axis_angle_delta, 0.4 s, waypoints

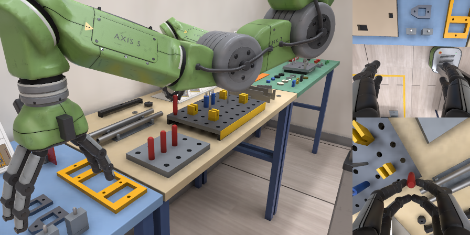R 576 -76 974, -1 -1 -100, 50 87 -1, 14, tips 18 -14 147, 18 15 146, -18 7 143, -18 -7 143. L 255 586 1053, 0 0 -100, 0 -100 0, 126, tips 18 74 147, 18 -74 147, -18 -74 147, -18 74 147. Base. Camera -111 759 1322, 58 -72 -38, -78 -63 -1

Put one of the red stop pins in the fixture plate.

right position: 0.0 0.1 -1.2; rotation: 0.98 -0.22 -0.01 0.1; gripper: 0.0; thumb: 0.0 0.9 -0.3; index: 0.0 -1.3 -0.5; middle: 0.0 -0.4 -0.2; ring: 0.0 0.3 -0.1
left position: 0.0 0.0 0.0
base: 0.0 0.0 0.0
